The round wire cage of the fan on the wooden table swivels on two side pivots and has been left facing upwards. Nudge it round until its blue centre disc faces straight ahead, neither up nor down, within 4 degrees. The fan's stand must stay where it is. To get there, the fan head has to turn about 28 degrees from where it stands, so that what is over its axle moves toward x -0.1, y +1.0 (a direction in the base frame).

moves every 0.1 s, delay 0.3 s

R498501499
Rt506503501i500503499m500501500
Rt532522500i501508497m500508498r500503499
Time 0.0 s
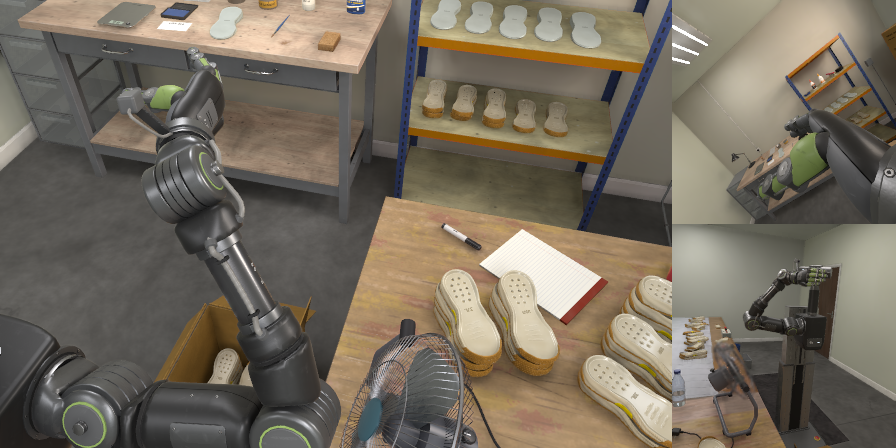C544 R444594418428509569568490572084t516498613i525600610m507602614r489602610l471598591e486657327

Rt550547488i502520488m499521491r498513494l497504498
R498500498t544567470i503526481m499527486r496521487l494508495
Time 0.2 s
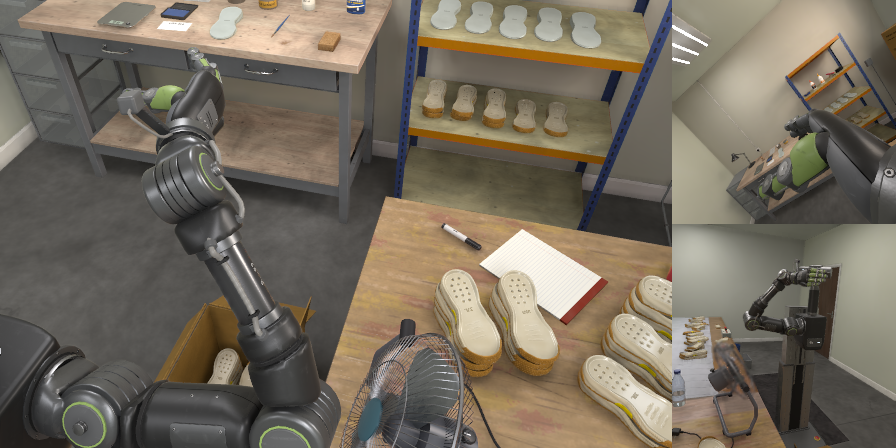C544 R444594418428509569568490572084t517498614i525601609m507602614r489602610l471598591e486657327

Rt512573458i503523481m498524484r494525481l490513489
Rt489553467i502514487m499514489r495518485l491513487
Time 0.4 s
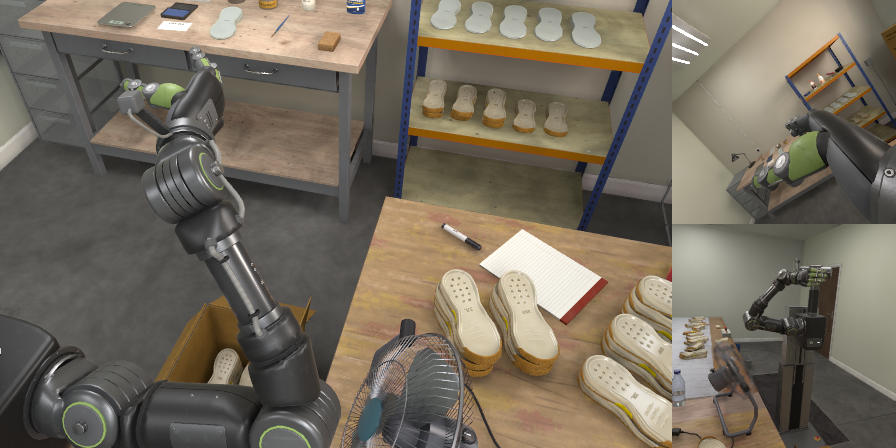C544 R444594418428509569568490572077t548517613i526608606m506612612r488606608l470598590e486657327

Rm499508492l494507491
Ri500504495m500506494
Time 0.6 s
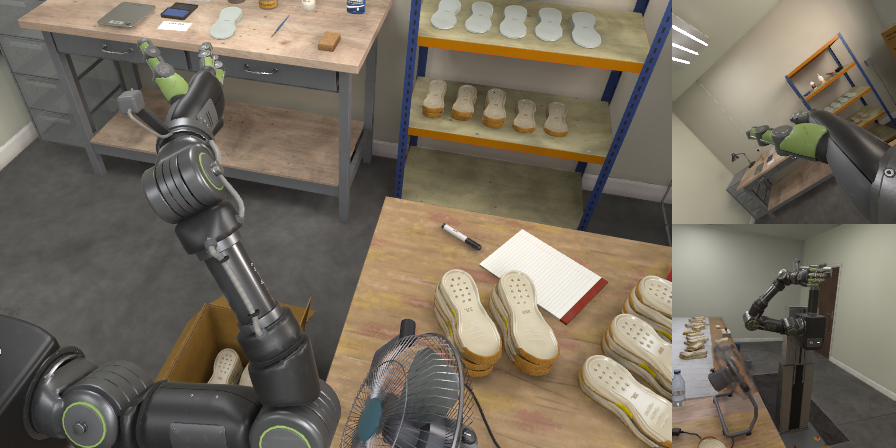C544 R444594418428509569568490572056t573552596i527621598m506626604r486616603l466603588e486657327

Rt492505498i500503496r499503496l499501499
R499503499499499499500t495503498i500502498m500503497r500501499
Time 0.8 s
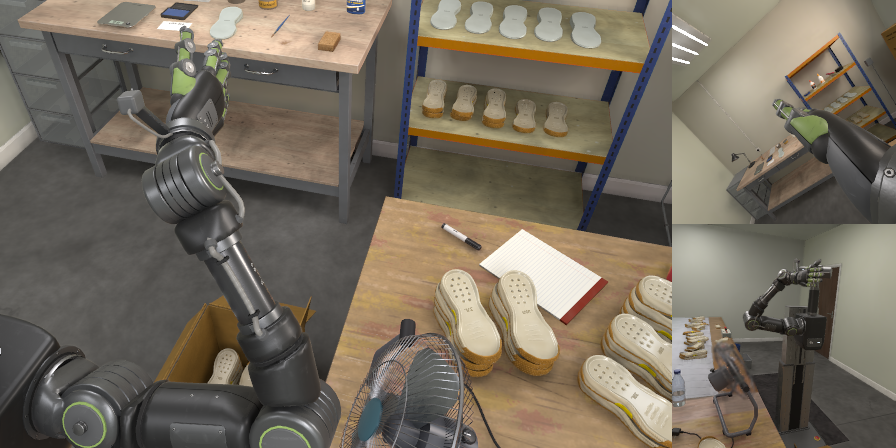C544 R444594418428509569568490572027t561589571i528630589m505636596r482628593l460612578e486657327

R500506498498498498500r500501499
R501512499496496495500i500502498l499500500
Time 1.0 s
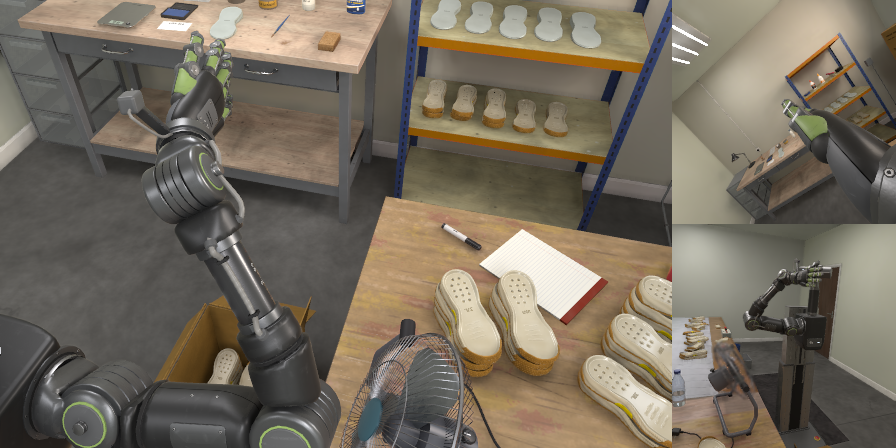C544 R444594418428509569568490572026t557592570i528630589m505639592r482629592l459613577e486657327

R502519498494493493500i500501498l500499500
R503525498492490491500r500500499
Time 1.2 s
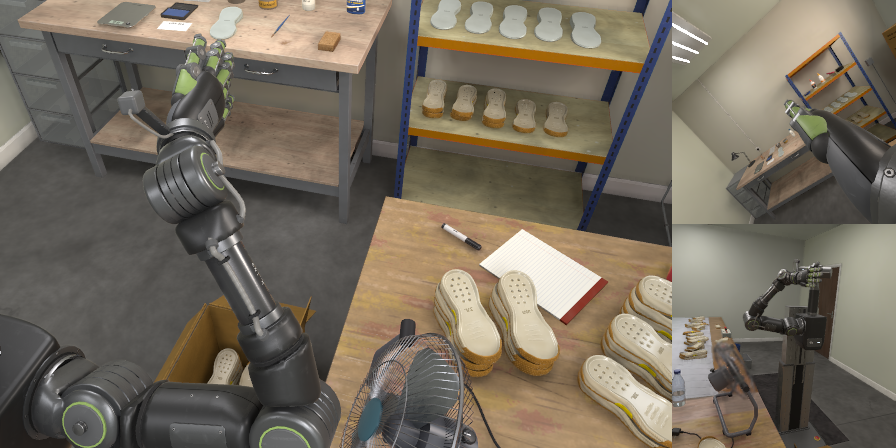C544 R445595418428510568568490573026t554594569i528631588m505640592r482629592l459613577e486657327

R503528497492488489500
R501528497493486488500l500501499
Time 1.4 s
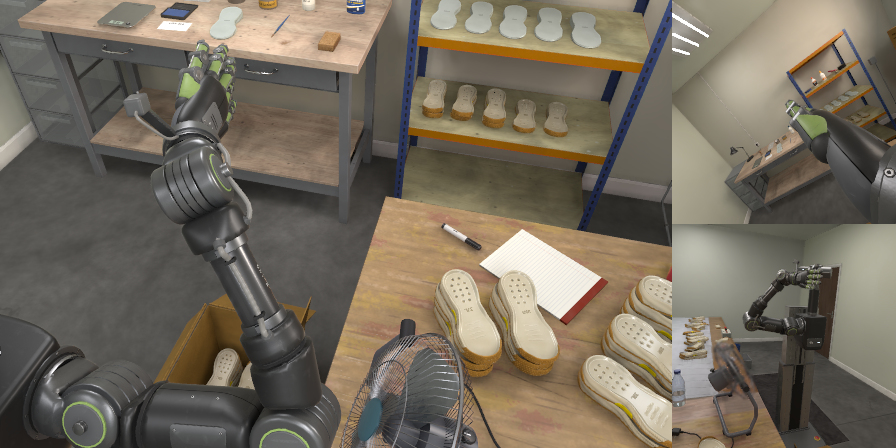C544 R445599417425517564564490577026t553594569i528632587m505640591r482630591l458613577e486659326

R499528497493485488500i500501498r500504495l500501500
R498527497494485488500
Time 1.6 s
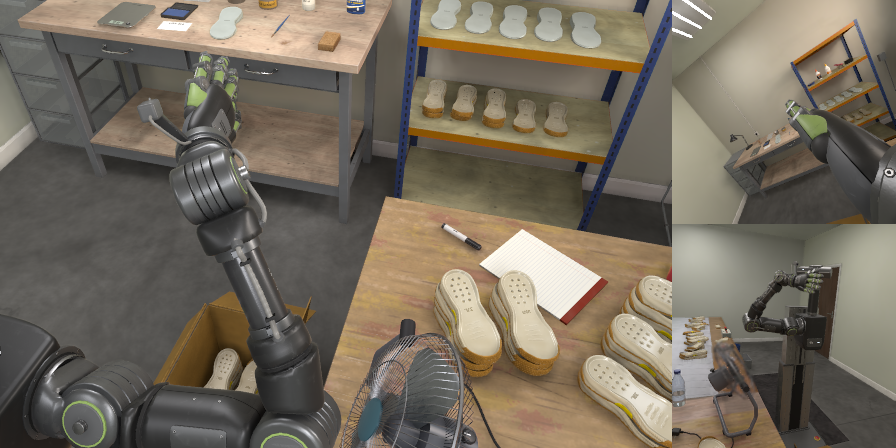C544 R446605417422526557556490582025t553594569i528631588m505640591r482628593l459612577e486661325

R497526497495484488500
R497525497497484488500
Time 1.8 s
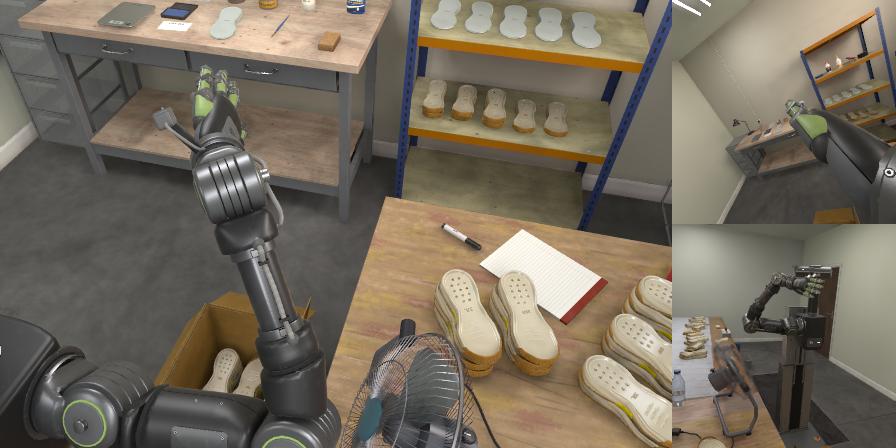C544 R446611416419535547546490588025t553594569i528631588m505640591r482628593l459613576e486662325

R497525497497484489500
R498525497498484489500
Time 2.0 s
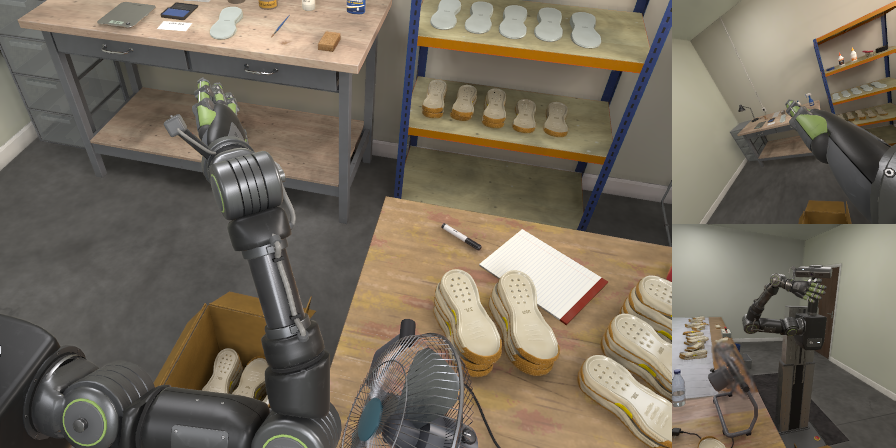C544 R446615416418542539538490592025t553594569i528630589m505640591r482629591l459613577e486662325

R498524496498483489500
R498525496499483489500
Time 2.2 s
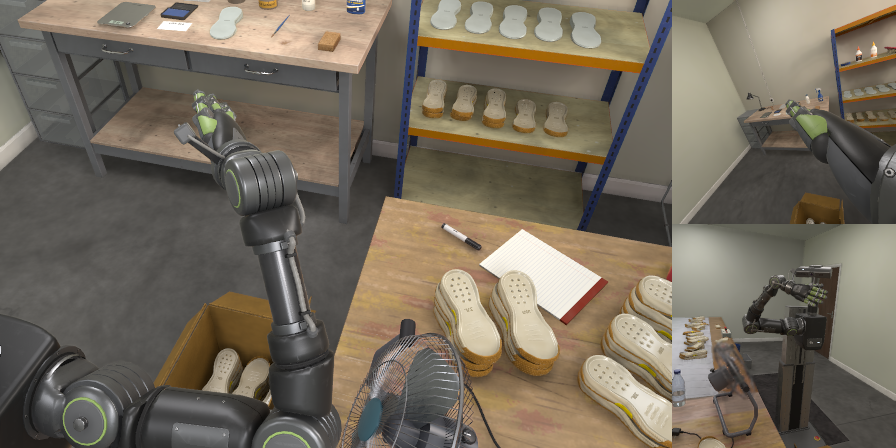C544 R446620415418549528527489596025t553594569i528630589m505640591r482630591l459613577e486662325

R498525496500483489500
R498525497500483489500
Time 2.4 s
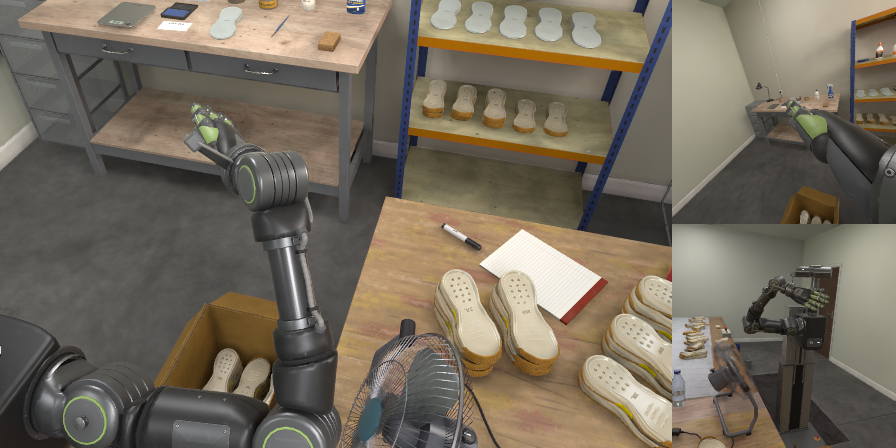C544 R446627414419557515511490599025t553594569i528630589m505640591r482630591l459613577e486662326

R499524496500483489500
R500525496500483490500
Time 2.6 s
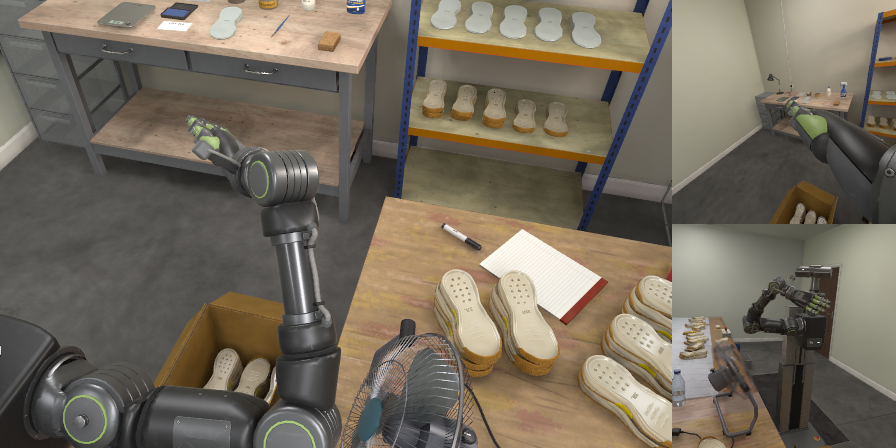C544 R446631414422562508501490599025t553594569i528630589m505640591r482630591l459613577e486662326

R501525496500483490500
R501526496500483491500
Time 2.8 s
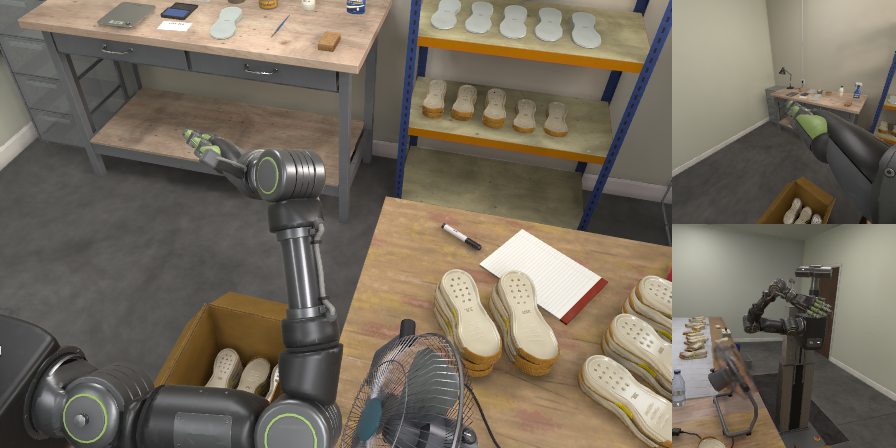C544 R446636413426568498488490599025t553594569i528630589m505640591r482630591l459613577e486661327

R501526496500482491500
R502526496500482491500
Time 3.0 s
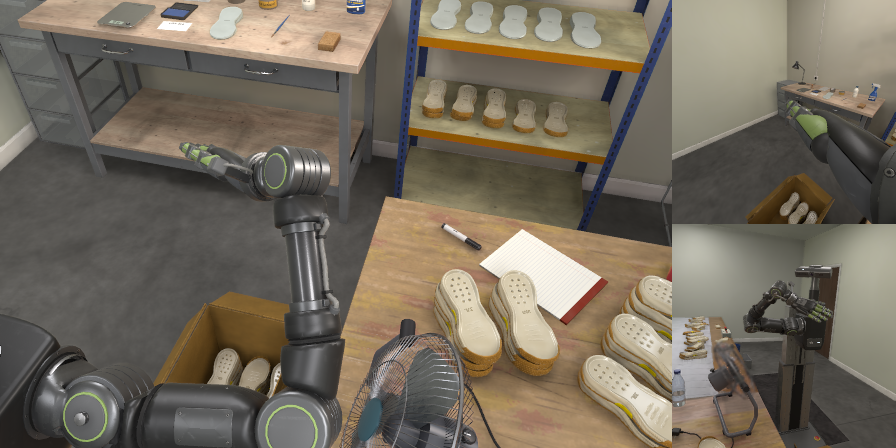C544 R447643412434574488473492596025t553594569i528630589m505640591r482630591l459613577e487660330

R503526496500482491500r499500500
R504526495500482492500
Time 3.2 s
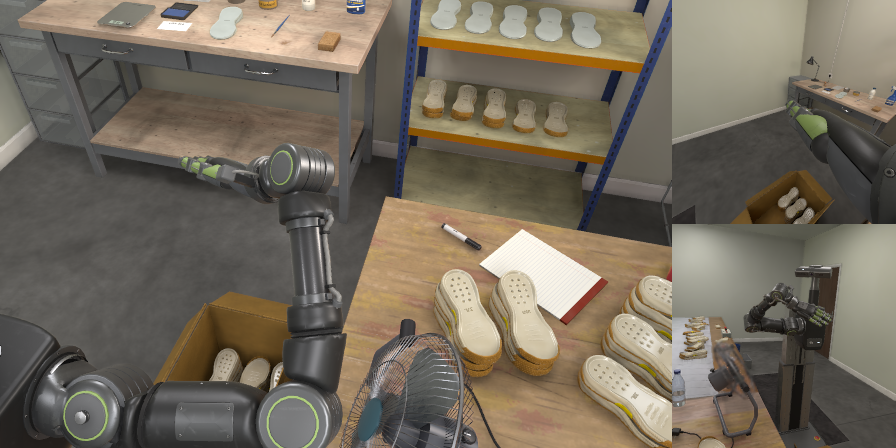C544 R448647412439577482463493593025t553594569i528630589m505640591r482630590l459613577e487660330

R504527494500482492500
R505527494499482492500r500500499
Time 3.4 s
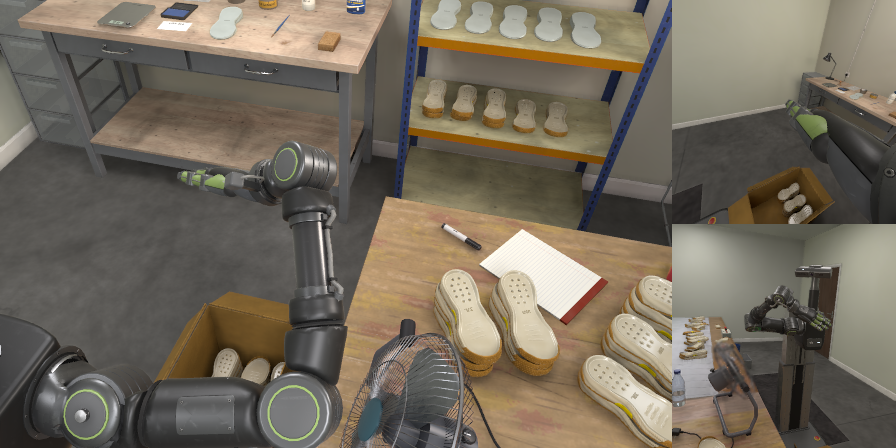C544 R449652411447580474451496587025t553594569i528630589m505640591r482630590l459613577e487659332

R505527494499482492500
R505527494498482493500
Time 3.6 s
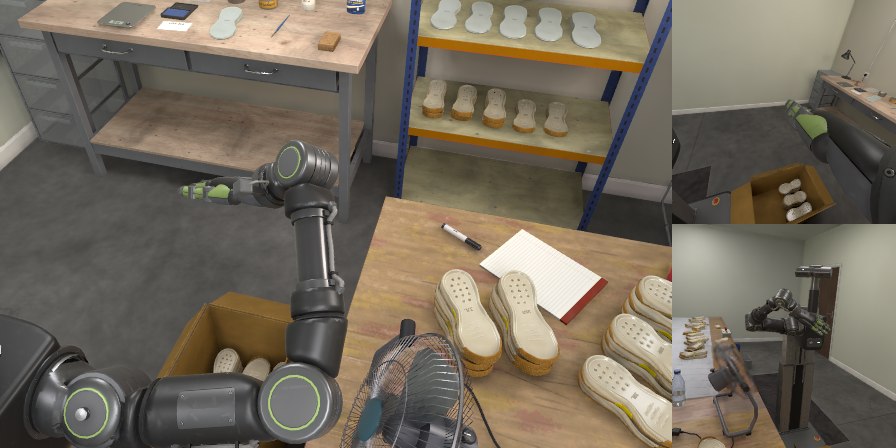C544 R450658410455583468440499580025t553594569i528630589m505640591r482629591l459613577e487658334

R506527493498481493500r500505495
R507526492498481494500
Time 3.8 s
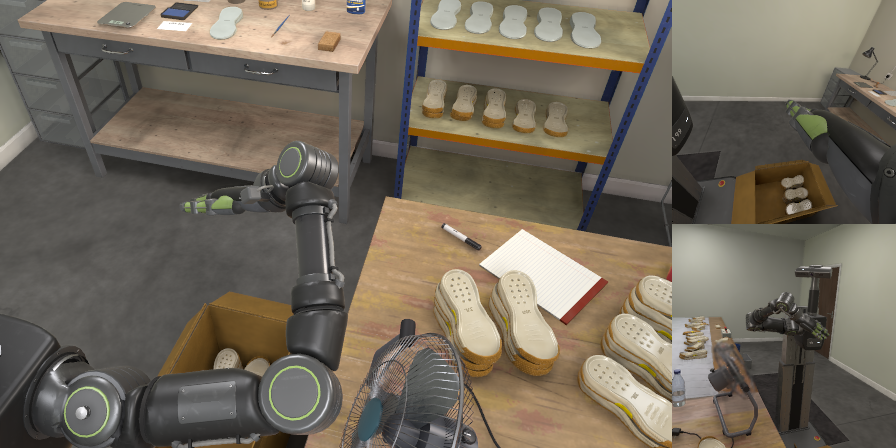C544 R452663409464585462431503572025t553594569i528630589m505640591r482628592l459613577e487657336

R507526492497481494500
R508525492496482494500r500500499e498500525
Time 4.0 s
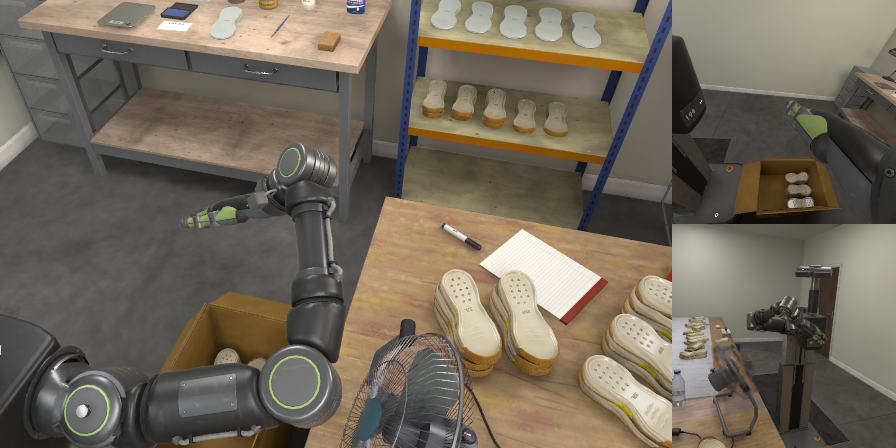C544 R453669408473586456422507562025t553594569i528631588m505640591r482628593l459613577e487657339

R508525491496481494500r500500499e497499524
R508524490495481495500r500500499e496498523
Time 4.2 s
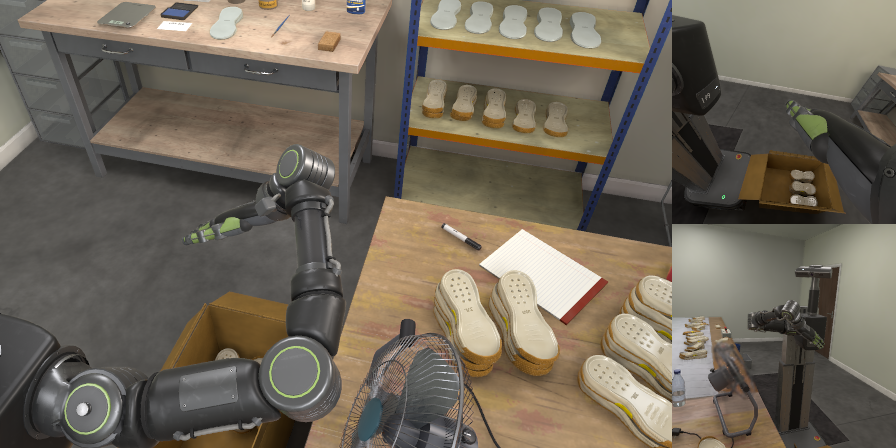C544 R456674406483586452414512551025t553594569i528631588m505640591r482631590l459613577e487656341

R509522490495482495500r500503496e496498522
R510522489494482495500
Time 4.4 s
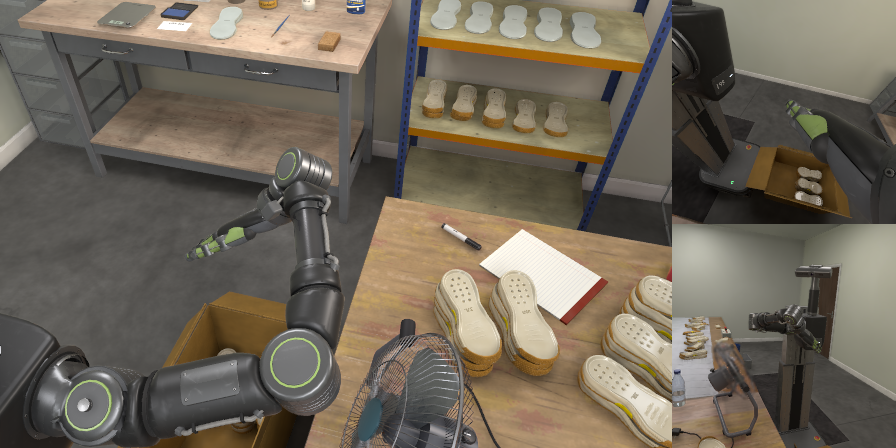C544 R458681404496585447408518535025t553594569i528631588m505640591r482630591l459613577e487657345

R510522489494482496500
R510521489494482496500e493487522
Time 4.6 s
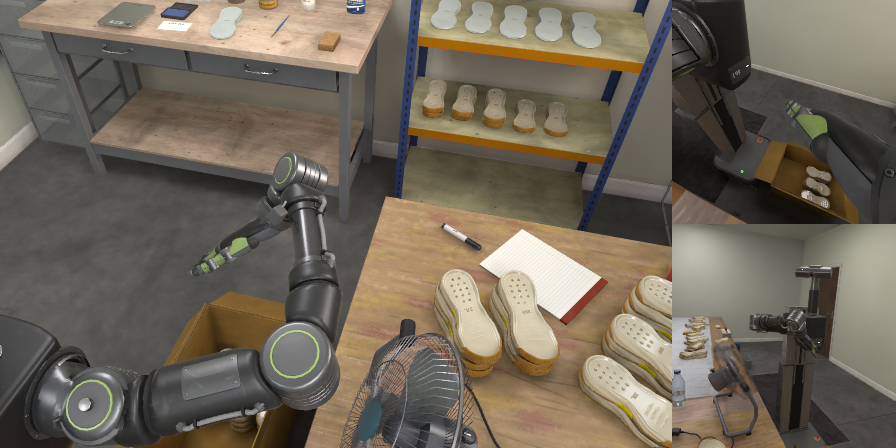C544 R460684403504583445405521525025t553594569i528631588m505640591r482629592l459613577e486657346

R510519489493482496500i500502498e491481521
R511517489493482496500e490480521
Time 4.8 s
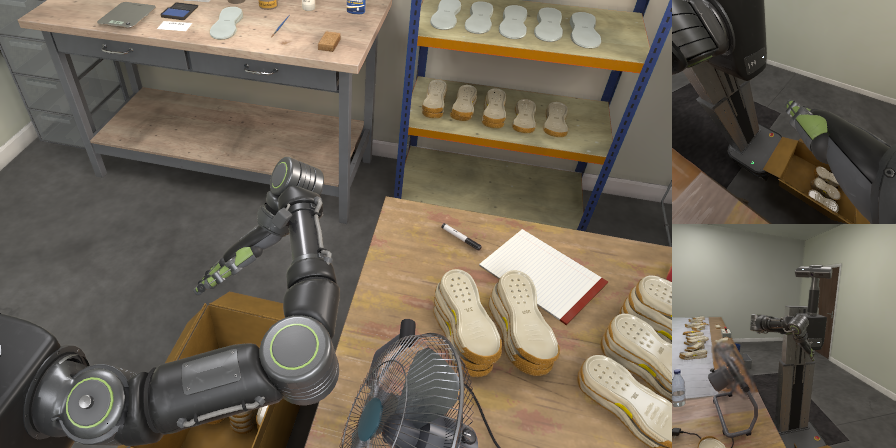C544 R463689401514580442404525512025t553594569i528631588m505640591r482630591l459613577e486657348

R511517488492482496500e489483523
R512516488492483497500r500499500e488483524
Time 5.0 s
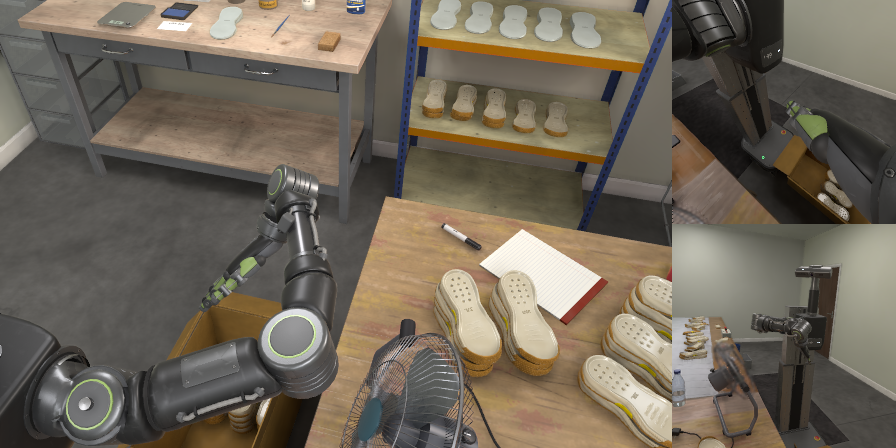C544 R466694399526576441404528494026t553594569i528631587m505640591r482630590l459613577e485654351

R512515488491483497500e488487524
R513514488491483497500r499503496e488489525
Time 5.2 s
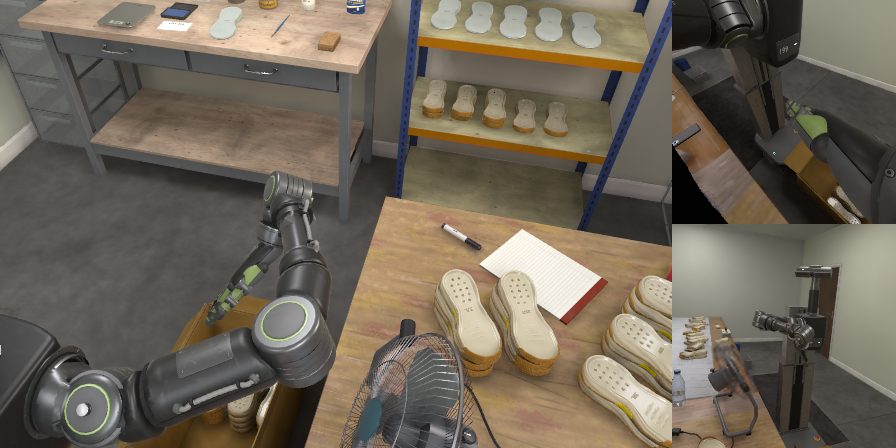C544 R469697396535572441407529480026t553594569i528633586m505640591r482630590l459613577e484650353

R512514488491483497500e488492524
R513512489491482497500e488494524
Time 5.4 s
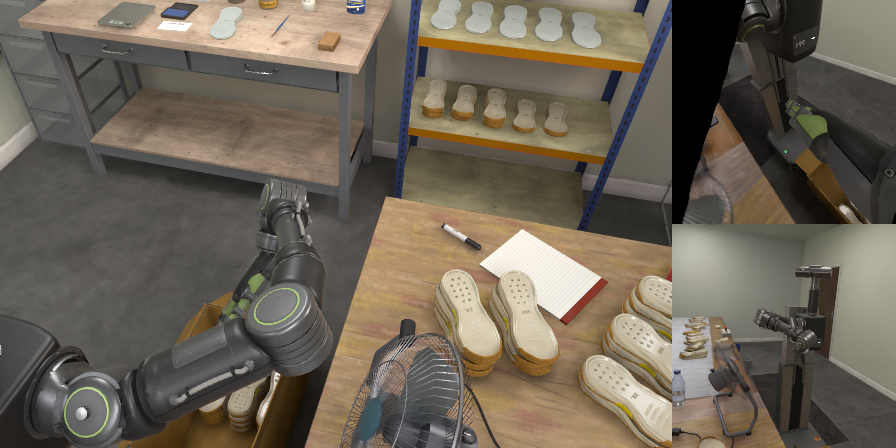C544 R471700395542569441409530471026t553594569i528633586m505640591r482629592l459613577e483649354

R513511489491482498500r500503496e486493525
R513510490490483498500e484491526
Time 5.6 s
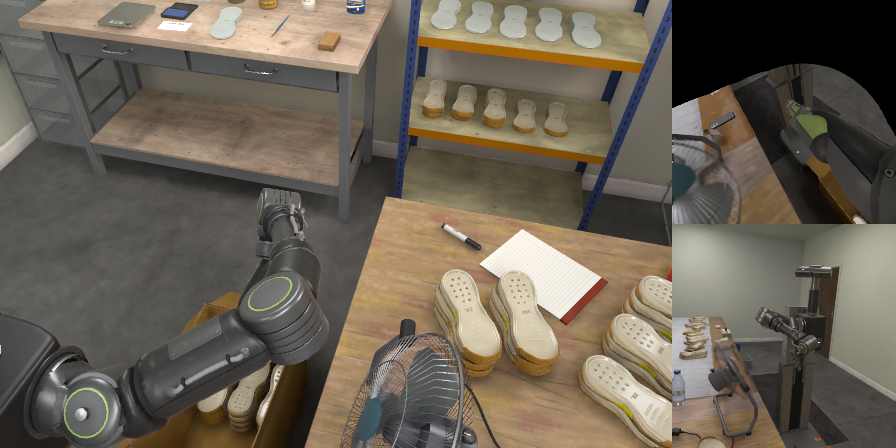C544 R475702393550564442414529458026t553594569i528633586m505640591r482629592l459613577e481647357

R513509490490484498500e482490527
R514509490490483498500e480490527
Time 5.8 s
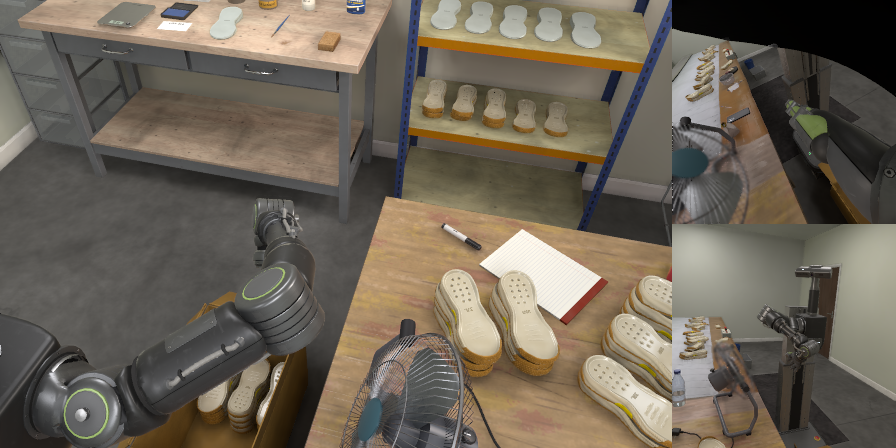C544 R479705391561558446423526442026t553594569i528633586m505640591r482630591l459613577e479644361

R514508490490483499500e479491526
R514507491490483499500e478493526
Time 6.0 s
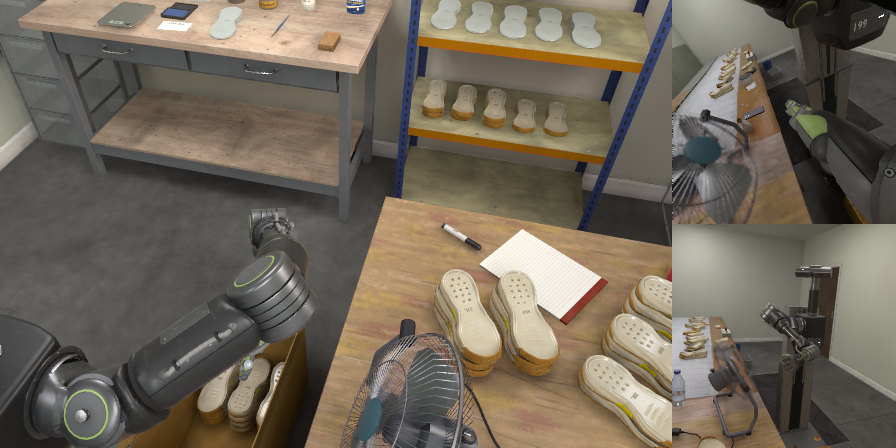C544 R482707389567554449430522432026t553594569i528633586m505640591r482630591l459613577e476641364

R513506492490483500500e477495526
R513506493490483500500e476497526
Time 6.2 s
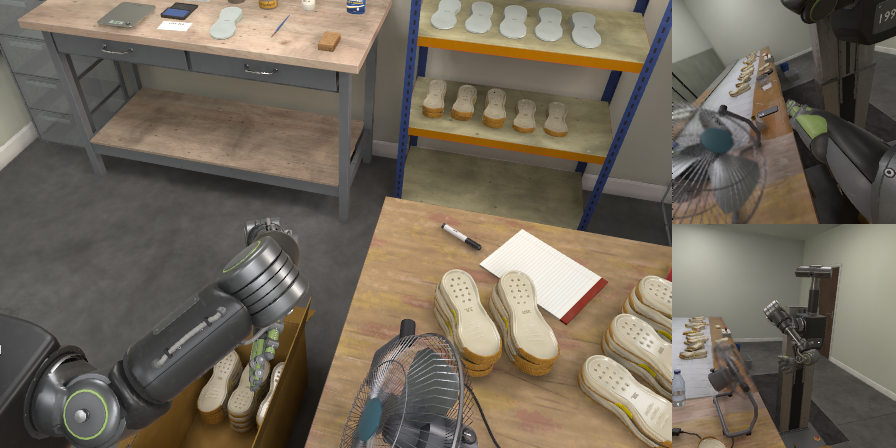C544 R485709387574550454440518422026t553594569i528633586m505640591r482630591l459613577e472638368

R513505492490484500500e476498525
R513504493490484501500e481502521
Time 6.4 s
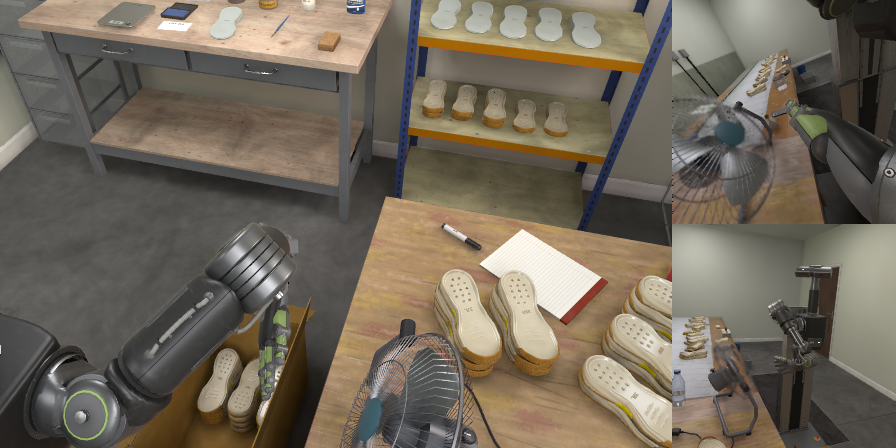C544 R488710386578547458447513416026t553594569i528633586m505640591r482630591l459613577e470637369

R514504493489484501500
R513505493489484502500
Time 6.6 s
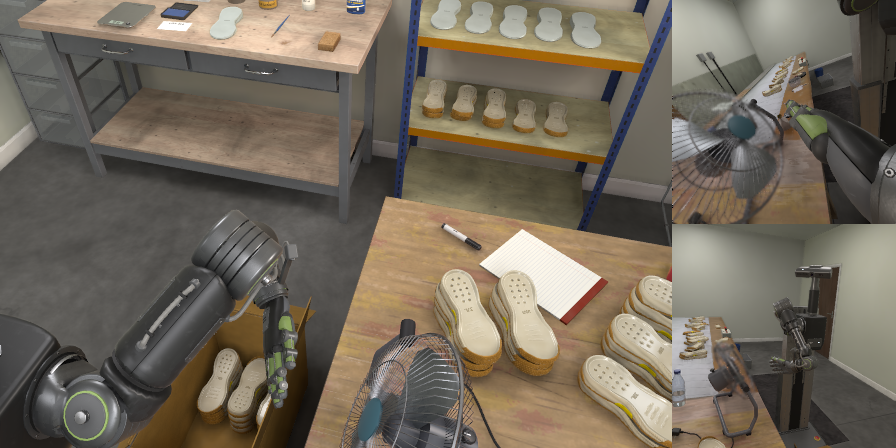C544 R491711385582544465458507410026t553594569i528633586m505640591r482630591l459613577e466635373

R513505493489484502500r500499500
R511505494490485503500
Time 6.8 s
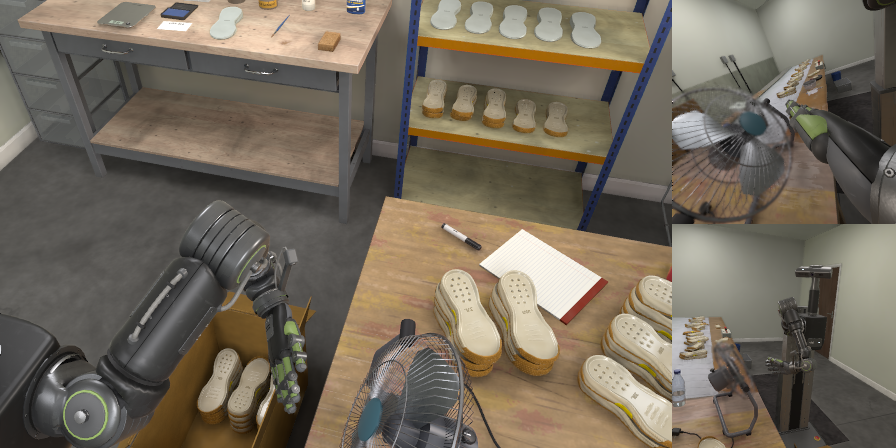C544 R494712384586543471469499405026t553594569i528633586m505640591r482630590l459613577e462633376

R508503494491488503500r500503496
R506503495493490503500
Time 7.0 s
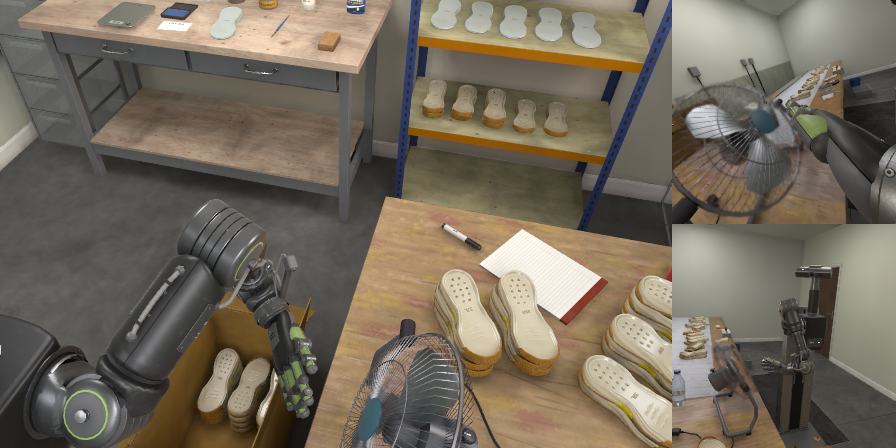C544 R498713383589542480483489402026t553594569i528633586m505640591r482630591l459613577e460634378

R504502496495493502500
R502501497497496501500
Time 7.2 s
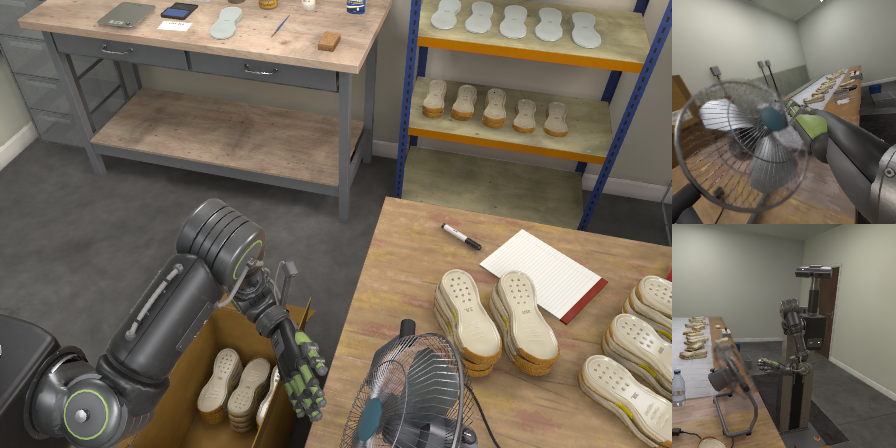C544 R500714382589543485492482402026t553594569i528633586m505640591r482628593l459613577e460634378

hold
hold
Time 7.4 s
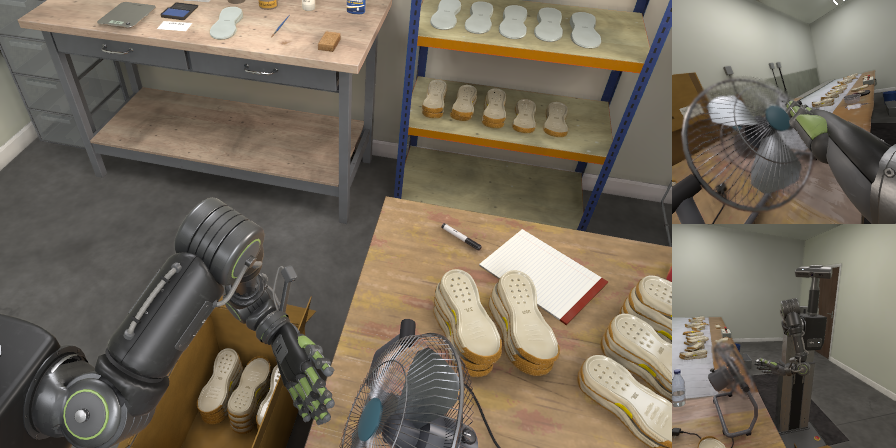C544 R501715382589544488497479402026t553594569i528633586m505640591r482630591l459613577e460634379

Rr500499500
hold
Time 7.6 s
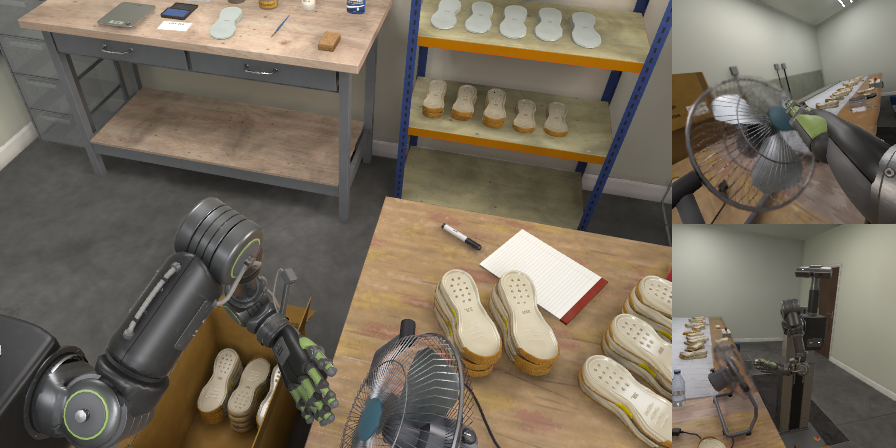C544 R502715382589544489500477403026t553594569i528633586m505640591r482630590l459613577e459634379

Rr499503496
R498500497
hold
